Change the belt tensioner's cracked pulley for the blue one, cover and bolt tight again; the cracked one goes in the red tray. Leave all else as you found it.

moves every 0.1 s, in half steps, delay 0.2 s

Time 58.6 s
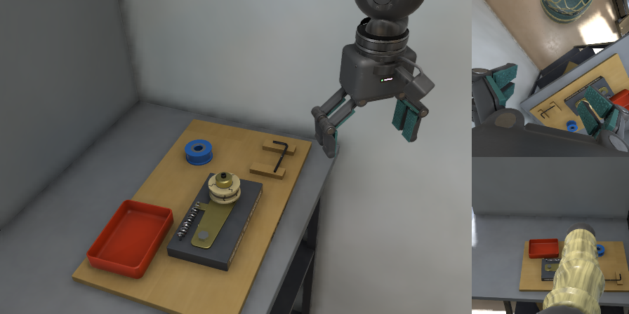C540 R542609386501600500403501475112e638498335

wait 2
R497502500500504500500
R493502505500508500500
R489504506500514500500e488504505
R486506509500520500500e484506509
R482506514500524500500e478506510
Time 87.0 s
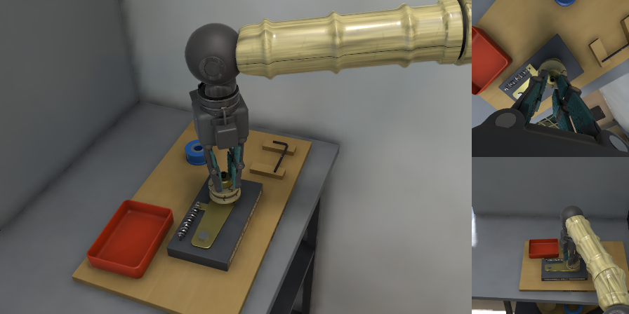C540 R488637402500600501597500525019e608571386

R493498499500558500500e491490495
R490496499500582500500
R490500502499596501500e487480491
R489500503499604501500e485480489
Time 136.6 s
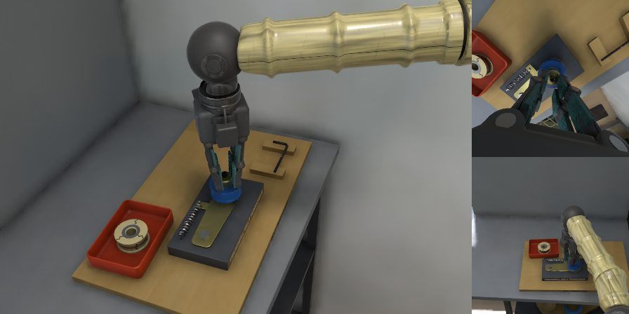C540 R489637403500600500595500531019e608572387

R506500508500402500500e507522507
R505500507500414500500e503518506
R503500505500434500481e502514504
R502500504500464500500
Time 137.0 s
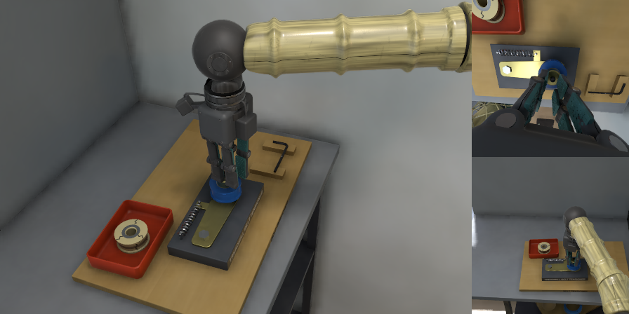C540 R490637404500600500549500587019e610576388

hold
hold
hold
hold
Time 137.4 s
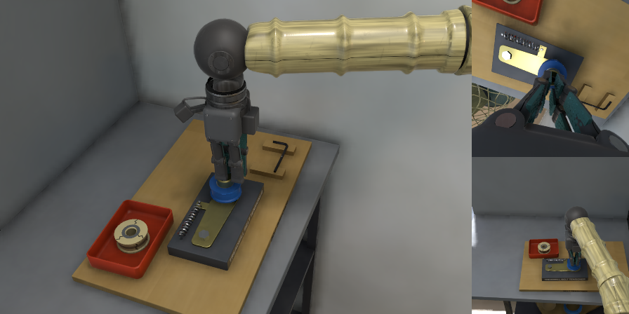C540 R491637405500600500528500596008e611578389

R498500496500530500500
R497500492500562500500e494490497
R494500492500582500500e496486496
R492500490500594500500e493480493
R491500492500600500500e491480492
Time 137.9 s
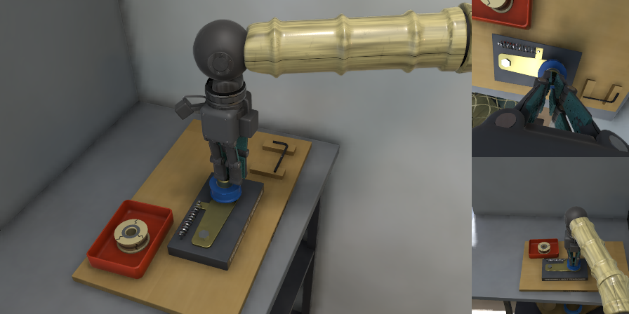C540 R491637405500600500549500587008e610577389

R490500493500602500500e488480492
R490500496500602500500e487478491
R489500498500604500500e485476489
R489500501500606500500e484476488
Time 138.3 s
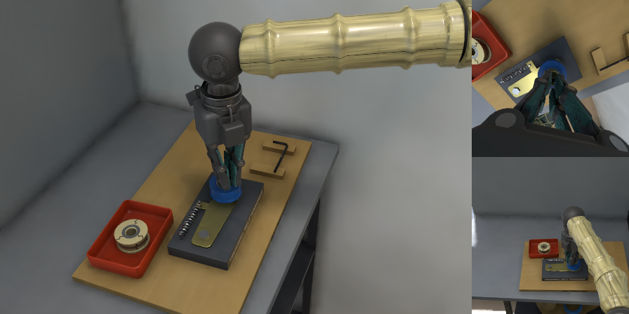C540 R489637403500600501595500532008e608572387

R489500503499606501500e487474488
R490500505500606500500e487476488
R492500506500606500500e487476488
R493500507500606500500e488474486
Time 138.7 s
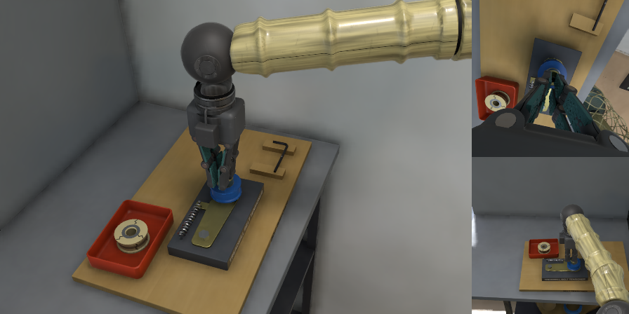C540 R487637403500600501593500464008e605567384

R496500510500608500500e486472485
R498500511500610500500e486472485
R501500511501612499500e488470484
R502500510501610499500e489470482
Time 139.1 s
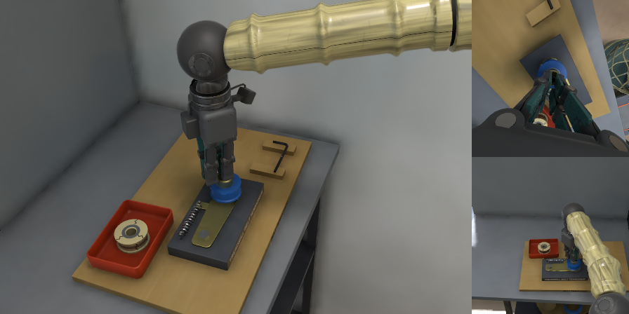C540 R485637405500600500530500405008e602562382

R505500510500610500500e491470483
R508500510500612500500e492466482
R510500507501612499500e492462479
R512500505501610499500e490462478
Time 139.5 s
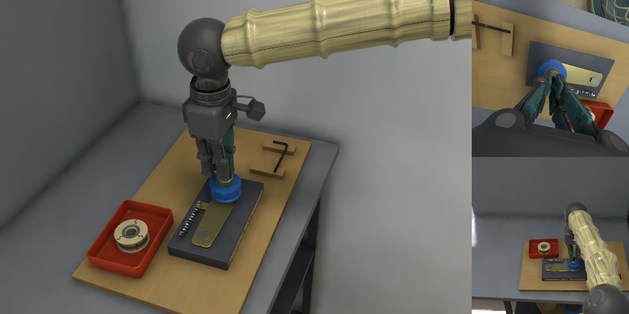C540 R485638408500600500449500414008e600556378

R511500502501610499500e490462475
R513500501500612497500e489462474
R513500498499612499500e487458470
R512500495499610499500e484456467
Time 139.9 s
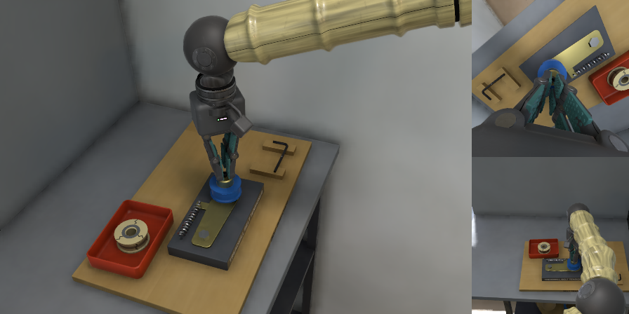C540 R487638409500600501402500480008e598548374

R511498494500606497500e483458466
R510498492500590497500e484464470
R507498493500568497511e485474475
R504498496500536500500
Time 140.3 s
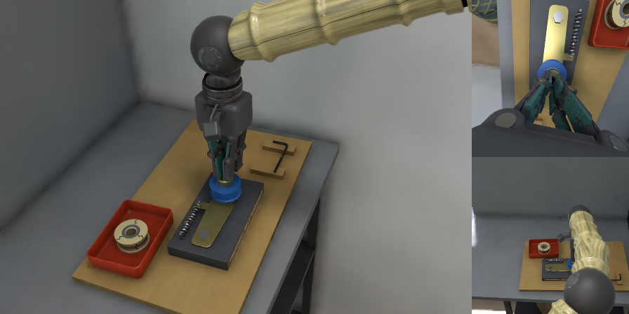C540 R490638409500600500419500559008e595539367

R501498499500510500500
hold
hold
hold
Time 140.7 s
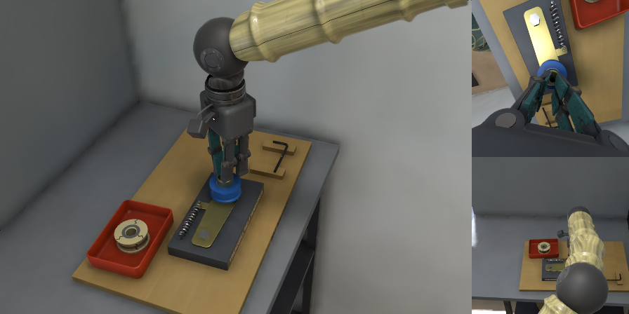C540 R491638408500600500442500581017e594535364

hold
hold
hold
R497500500500470500500
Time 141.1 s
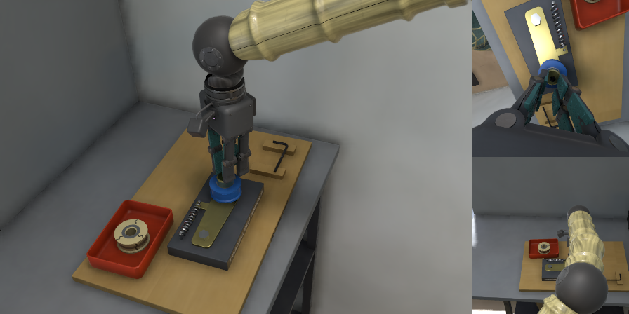C540 R491637408501600500441500581019e594535364

R495498503500438500500
R492500506500414500500e516536530
R492500506500398500500e516544536
R489500503500390500500e513544533
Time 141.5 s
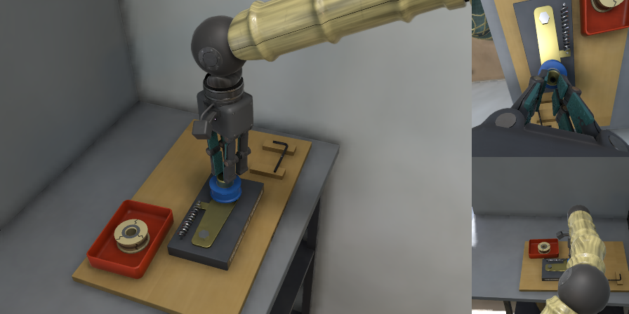C540 R490637408501600500425500566019e594537366

R487500502500388500500e510542531
R487502496501390499500e508542526
R488500495501390499500e508538524
R490500493500388500500e508536521
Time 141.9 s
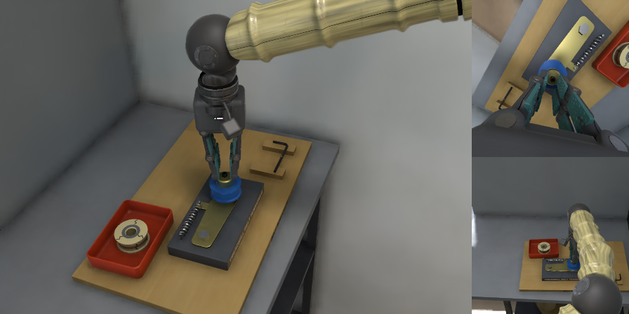C540 R488637409501600500400501492019e598546373

R491500492500388500500e508532518
R494502489500388500500e508534518
R494500489500390500500e509530516
R498500487500390500500e511532518
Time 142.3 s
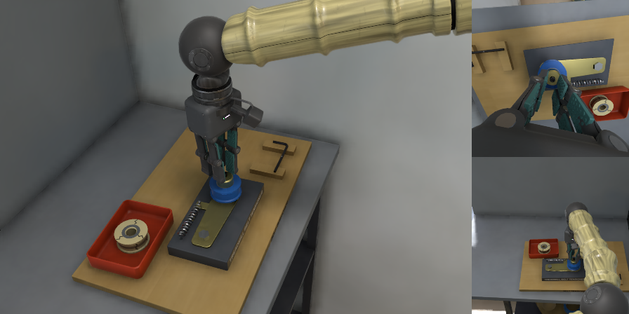C540 R486637408501600501439501420019e599554378

R501498487500388500500e512528516
R502500489500390500500e512530516
R502500489500392500500e512526514
R505502488500394500500e512526514
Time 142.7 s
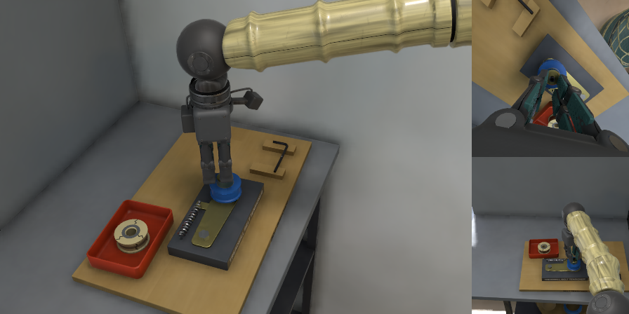C540 R485637405500600501518501402019e602561381

R510500492500394500500e515526513
R511498494500394500500e515526513
R511500494500394500500e515526513
R511500497500394500500e513524512
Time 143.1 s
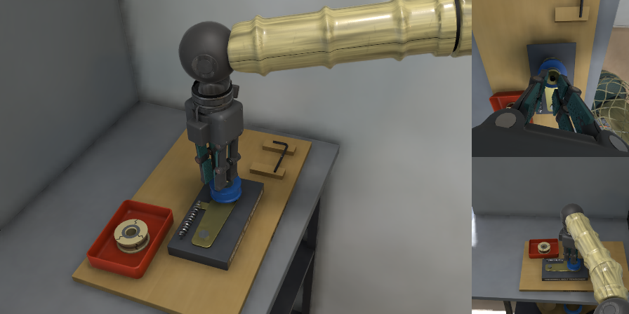C540 R486637403500600501584501445019e605567384

R510502501500396500500e512524511
R512502505501398499500e510524509
R510500504500398500500e510524509
R509500505500398500500e509524508
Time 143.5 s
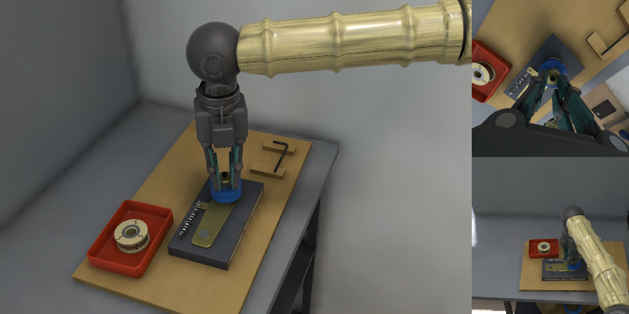C540 R488637403500600500598500521019e608572387

R507500507500402500500e507520507
R505502507500414500500e503518506
R503500506500432500481e502512504
R503498503501464499500
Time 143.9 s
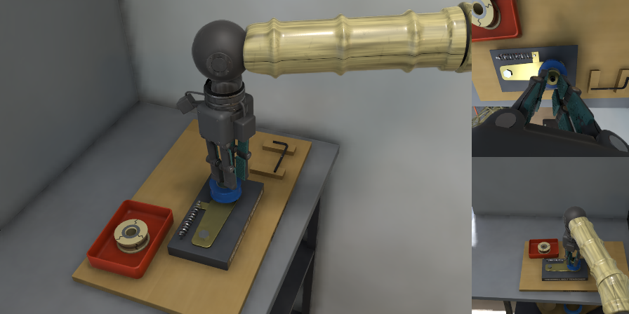C540 R490637404500600500556500583019e610577389

hold
R499500499500498500500
hold
hold
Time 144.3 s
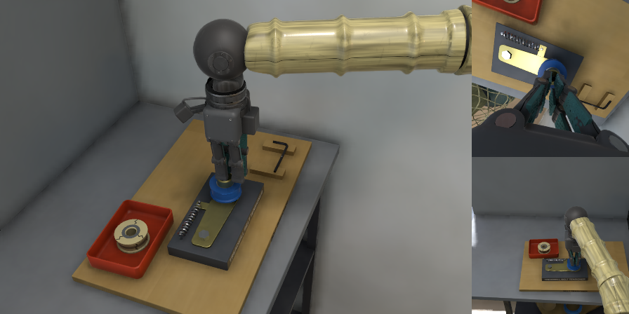C540 R491637405500600500528499596008e611578389

hold
R498500496500530500500e499498499
R497500492500562500500
R495500490500584500500e497482495
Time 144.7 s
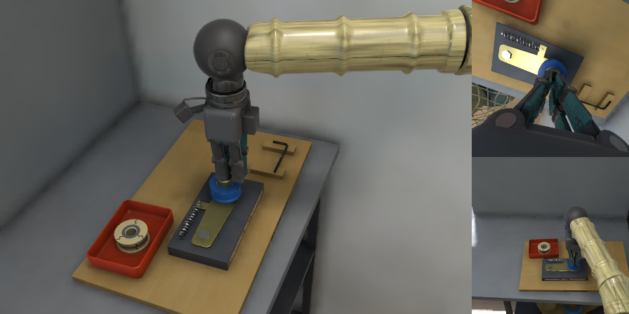C540 R491637405500600500528500596008e611578389

R492500490500596500500e494484495
R491500492499600501500e490480493
R490500493499602501500e488480492
R488500495500604500500e487480491
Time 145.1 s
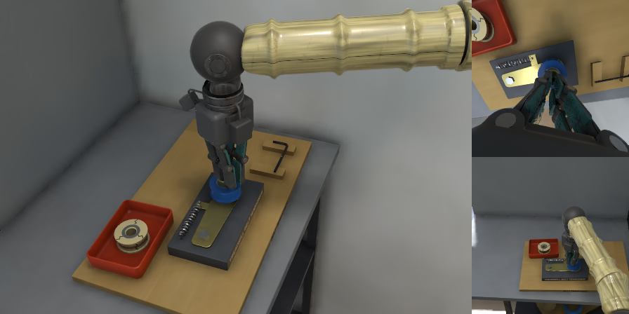C540 R490637403500600501576500565008e610575388

R487500499500604500500e485478489
R489500501500606500500e485476489
R489500503500606500500e485476489
R490500505500608500500e484476488
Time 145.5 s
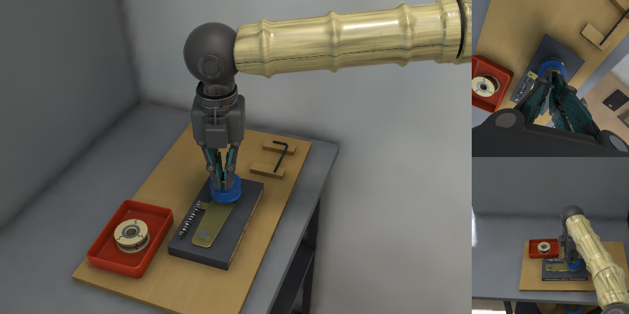C540 R487637403500600500599500483008e607570386

R490500508500608500500e485474487
R492500509500606500500e485474487
R496500510500606500500e488474486
R498500511500606500500e489474485
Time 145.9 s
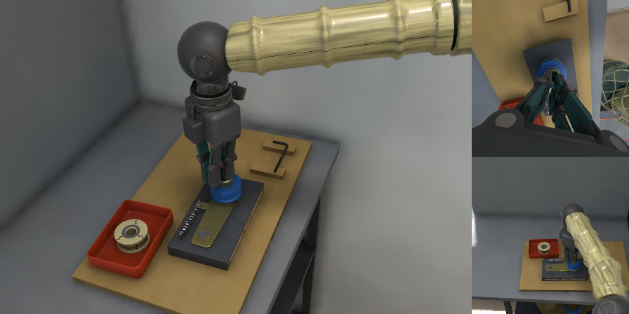C540 R485637404500600501556500417008e603565383

R501500511500608500500e489472485
R503500511500610500500e489470485
R506500511500612500500e492470485
R508500510501612499500e492468482
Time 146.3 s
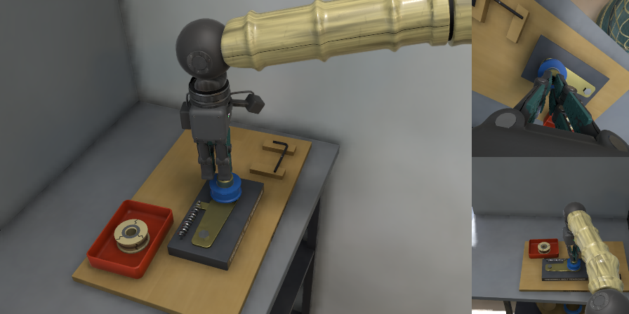C540 R485637407500600501479501402008e601559380

R510500507501612499500e493466481
R512500505500612500500e492462479
R511500502500610500500e492460476
R514500499500610497500e490460475
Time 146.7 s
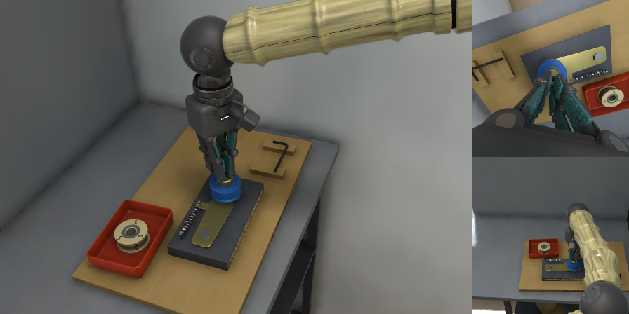C540 R486637409500600501413500451008e599553377

R514500496500612497500e489460474
R512500495499612499500e486458468
R512500492499608499500e483458466
R508500491500592497500e483464468
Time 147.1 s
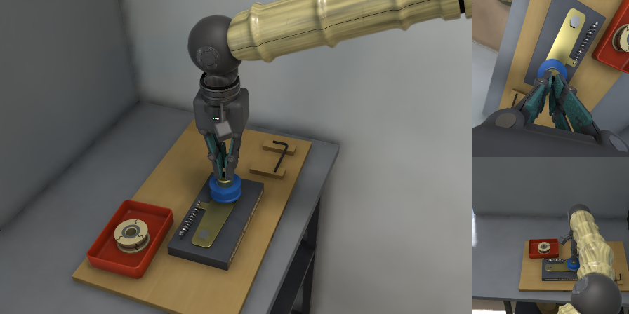C540 R489638409500600500405500532008e598544372

R507500493500570497511e485472475
R503500494499540499500
hold
hold
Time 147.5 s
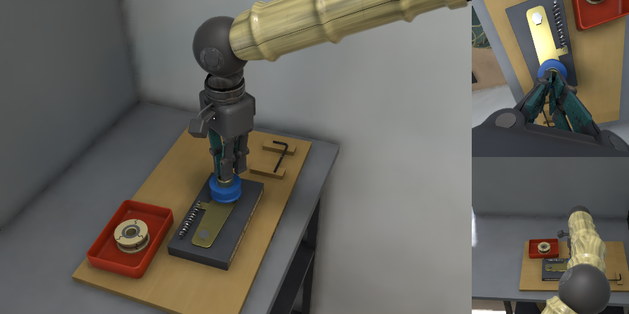C540 R491637408501600500442500581013e594536365

hold
hold
R497498503500470500500
R495498506500436500500e512524522
R492500506500412500500e516536530
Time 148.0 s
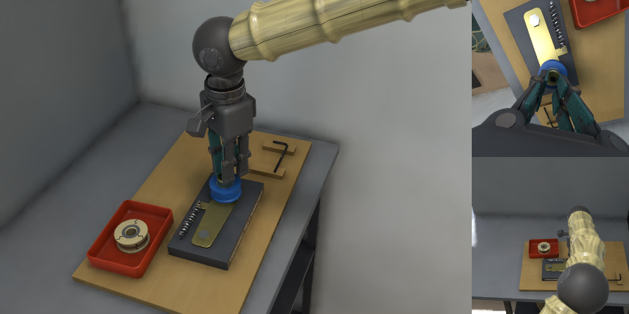C540 R491638408501600500444501583019e594536365

R490500505500398500500e513540530
R489500503500390500500e513542530
R489500501500388500500e511542529
R487500499501388501500e510540525
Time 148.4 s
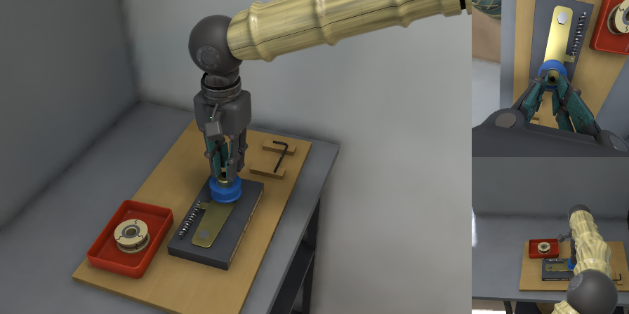C540 R489637409501600500406501535019e597542370

R487500496500388500500e508540524
R490498493500388500500e507538522
R491500492500388500500e508534518
R492502488500390500500e507532517
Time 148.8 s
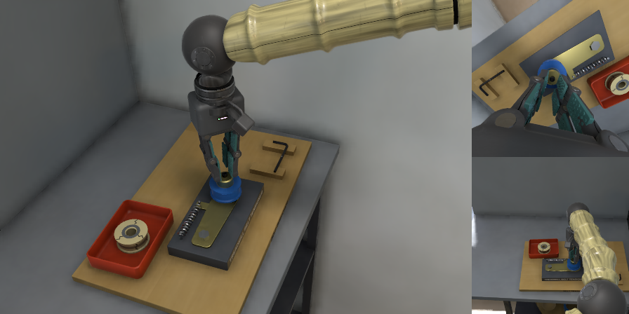C540 R487637409501600500412501453019e599551376

R494500486500392500500e509530516
R498500487500394500500e511528515
R501500490500394500500e512526514
R502500489500392500500e512526514
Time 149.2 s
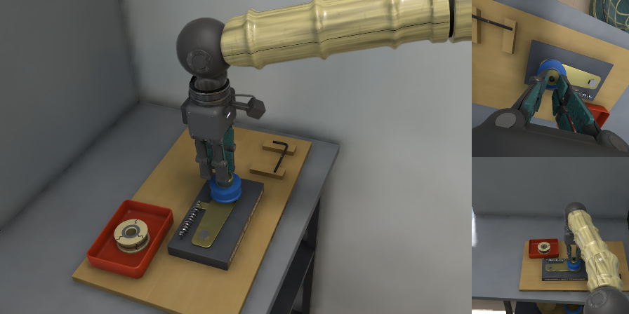C540 R485637407501600501475501403019e600558380

R502500489500392500500e512526514
R505502488500394500500e514528515
R510500492500394500500e516526515
R511500494500394500500e518526513
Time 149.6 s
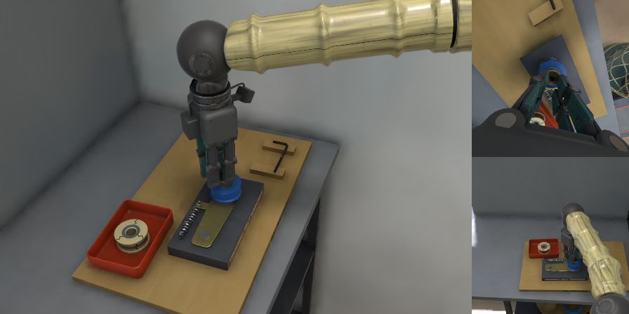C540 R485637405500600501543501410019e603564383

R510500495500394500500e516526512
R511500497500394500500e515524511
R511500499500394500500e515524511
R511500502500396500500e512526511
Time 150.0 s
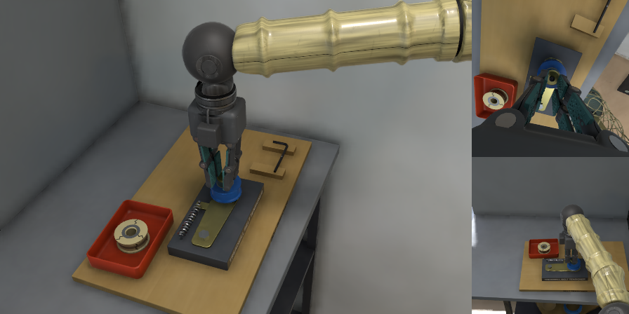C540 R487637403500600501595500468019e607570386

R510500504500396500500e510522509
R509502505500398500500e509522508
R507500507500400500500e507520507
R506500508500410500500e503518506
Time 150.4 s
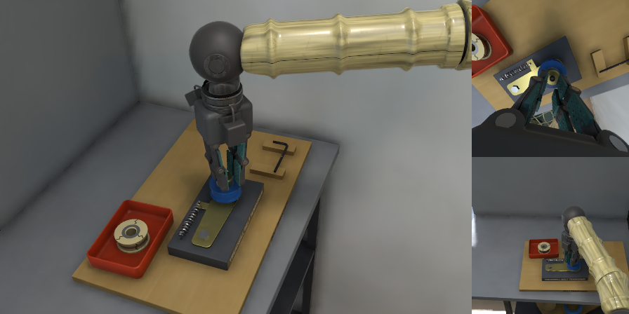C540 R490637403500600500584500554019e610575388

R505500507501428499481e502516504
R503500503501458499500e499506501
R500500500500486500500
hold
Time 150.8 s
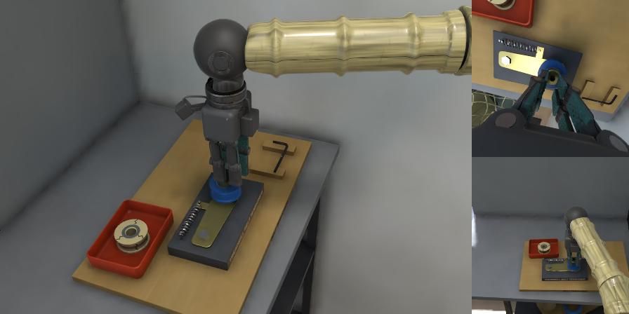C540 R491637405500600500534500594018e611579389

hold
hold
hold
R498498496500530500500
R497498492500560500500e500490497
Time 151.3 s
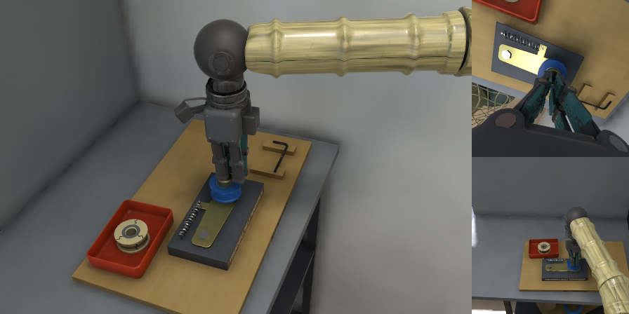C540 R491637405500600500528500596008e611579389

R495498490500582500500e498488496
R492498490500596500500e495482493
R491500492500600500500e491478492
R490500493500600500500e491478492
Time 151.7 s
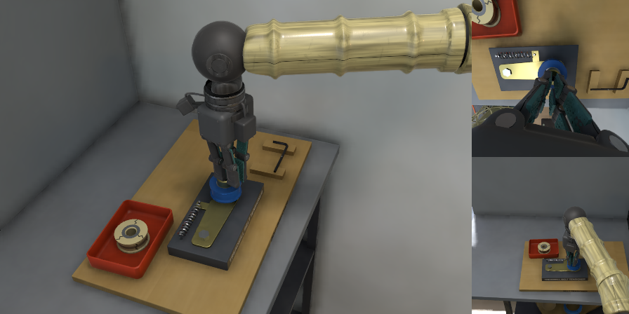C540 R490637404500600500569500572008e610577389

R488500495500602500500e490476491
R489500498500604500500e487478491
R489498501501606501500e487478491
R489498503501608501500e487474488
